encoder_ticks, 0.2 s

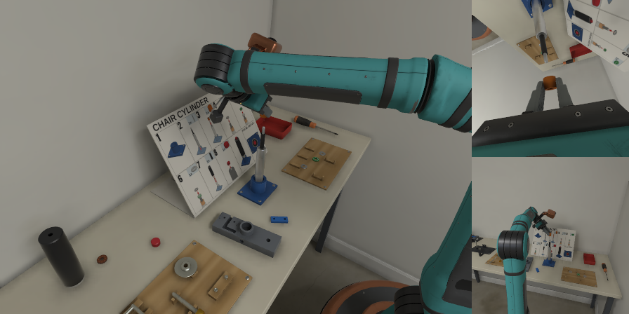R joints -30 1 94 -44 103 110, 602 143 1080, 9 -73 -68, 99 13 0, 23. Base. Camera 94 648 1455, 62 -51 -60, -62 -79 3
1702,2054,3119,1548,3224,3296,23,0,0,2048

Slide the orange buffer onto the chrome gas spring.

1703,2053,3126,1549,3219,3300,0,0,0,2048
